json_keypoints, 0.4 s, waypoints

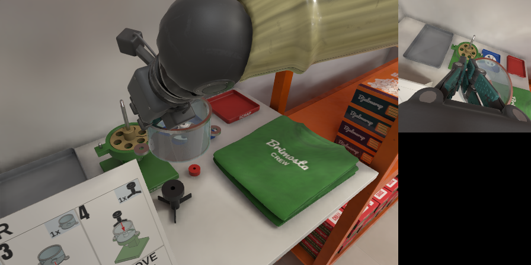R 680 41 314, 70 15 -70, 20 -98 0, 5. Base. Camera 314 109 558, 71 -32 -63, -43 -90 -2
{"arm": {"points": [595.6, 23.5, 397.5, 677.1, 53.8, 313.8, 682.3, 28.9, 313.7]}, "base": [0.0, 0.0, 0.000]}

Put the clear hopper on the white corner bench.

{"arm": {"points": [501.3, -5.7, 296.8, 587.0, 5.2, 212.9, 587.4, -14.7, 213.2]}}
